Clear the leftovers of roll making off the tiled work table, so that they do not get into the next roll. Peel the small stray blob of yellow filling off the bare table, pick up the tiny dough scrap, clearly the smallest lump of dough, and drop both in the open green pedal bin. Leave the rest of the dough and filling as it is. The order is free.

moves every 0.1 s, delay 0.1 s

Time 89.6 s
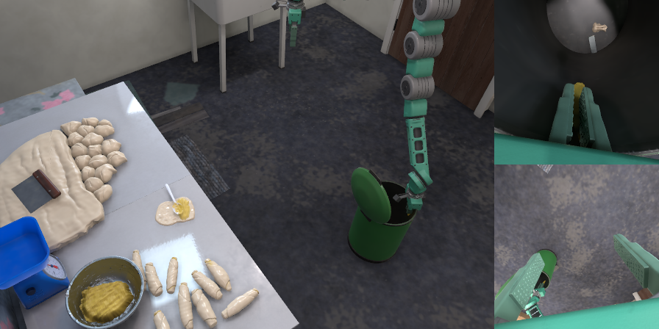C549 R544751645500600500503500600104e623714689 L680900521508600499507500600010e664763580

L498485500
L494483501
L490482501
L487484501
L487487501501500500504
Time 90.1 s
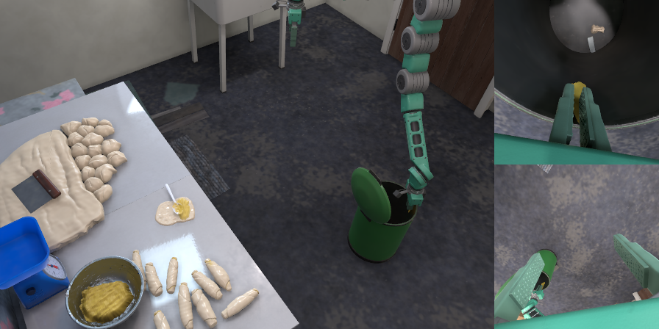C549 R544751645500600500503500600104e623714689 L677891521508600499507500600010e661763591

L492492500
hold
L500500500
L500500500500500500504
L500500500500500500497
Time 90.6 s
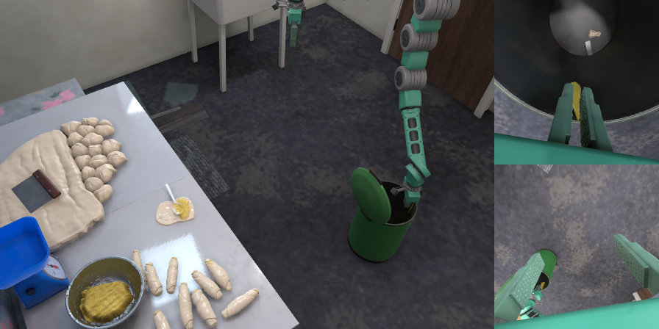C549 R544751645500600500503500600104e623714689 L674889521508600500507499600014e661763592

hold
hold
L505505501499498502510
L509508503499497504506
L512508504500496503500
L511506503500497501500
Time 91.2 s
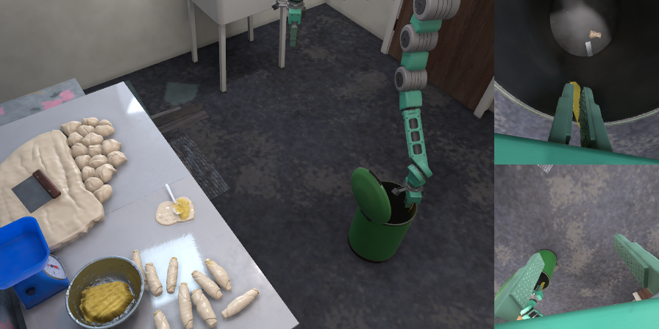C549 R544751645500600500503500600104e623714689 L676890521505600499505501600011e661763591

L508504501500498500500
L506502499
L504501497500503500500
L501500495500506500500
L500500492500508500500
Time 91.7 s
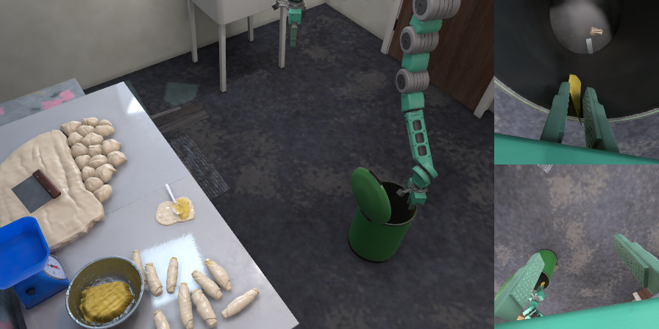C549 R544751645500600500503500600104e623714689 L680892522504600500503500600020e662763589

L500501491500509500500
L499502491500510500500
L498502491500510500500
L498502492500509500500
L498502492500509500500
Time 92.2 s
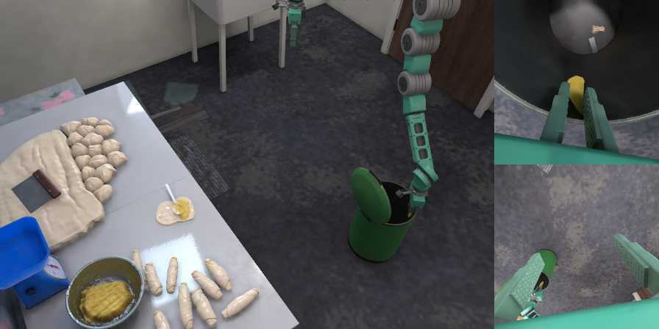C549 R544751645500600500503500600104e623714689 L679893517504600499520500598020e663763584

L494502495500508500500
L489500497500506500500
L483498503
L482495506500501500500
L488496505
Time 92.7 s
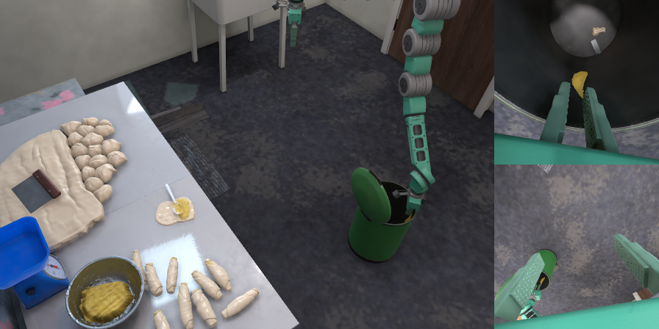C549 R544751645500600500503500600104e623714689 L675893515504600499532500595020e662763583

hold
hold
hold
L496490505499500498540
L492477510498500495540
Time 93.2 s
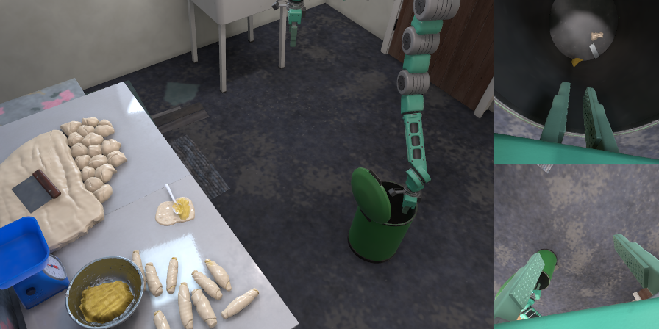C549 R544751645500600500503500600104e623714689 L672892516504600498532500595020e662763585

L488465515496500492540
L487457516495500491540
L486453517495500490540
L486451517495500490540
L486452517495500490540
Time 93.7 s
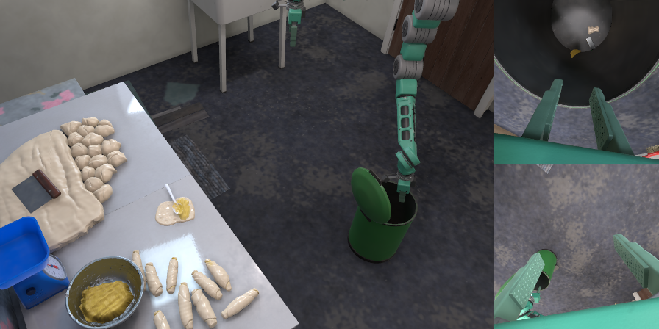C549 R544751645500600500503500600104e623714689 L665871525519598491532503595049e664759613

L487455516495500491540
L489462513496500492540
L491470510497499494533
L493479507498499495500
L496487504499500497500
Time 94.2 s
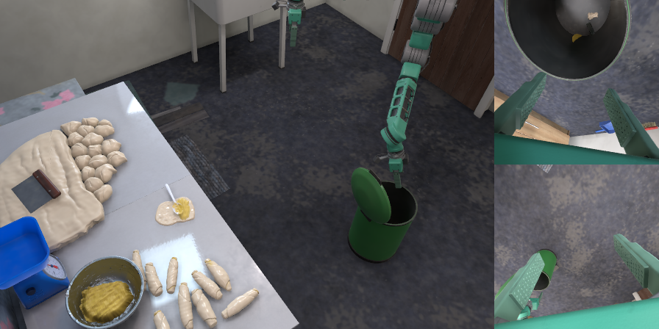C549 R544751645500600500503500600104e623714689 L660852532532593484533505594089e672755622

L499494502
hold
hold
hold
hold
